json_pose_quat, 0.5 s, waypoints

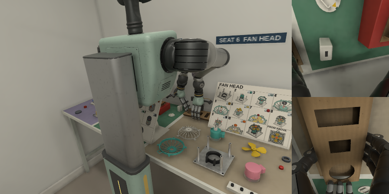R 582 -11 21, 2 0 -100, -100 -4 -2, 81, tips 0 -50 146, 23 49 147, 0 48 147, -23 48 147. L 593 185 54, 1 29 -96, 7 96 29, 126, tips 0 102 125, 23 -101 129, 0 -100 132, -23 -104 127. Base. Camera -481 -543 655, 66 65 -37, 66 -74 -12
{"right": {"position": [0.582, -0.011, 0.021], "rotation": [0.010, -0.722, 0.692, -0.008], "gripper": 0.081, "thumb": [0.000, -0.050, 0.146], "index": [0.023, 0.049, 0.147], "middle": [0.000, 0.048, 0.147], "ring": [-0.023, 0.048, 0.147]}, "left": {"position": [0.593, 0.185, 0.054], "rotation": [0.001, 0.033, 0.989, 0.145], "gripper": 0.126, "thumb": [0.000, 0.102, 0.125], "index": [0.023, -0.101, 0.129], "middle": [0.000, -0.100, 0.132], "ring": [-0.023, -0.104, 0.127]}, "base": [0.000, 0.000, 0.000]}

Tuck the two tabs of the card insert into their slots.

{"right": {"position": [0.581, -0.011, 0.021], "rotation": [0.010, -0.722, 0.692, -0.007], "gripper": 0.086, "thumb": [0.000, -0.054, 0.145], "index": [0.023, 0.051, 0.147], "middle": [0.000, 0.050, 0.147], "ring": [-0.023, 0.049, 0.147]}, "left": {"rotation": [0.001, 0.033, 0.989, 0.146], "thumb": [0.000, 0.103, 0.125], "index": [0.023, -0.103, 0.128], "middle": [0.000, -0.103, 0.127], "ring": [-0.023, -0.101, 0.129]}}
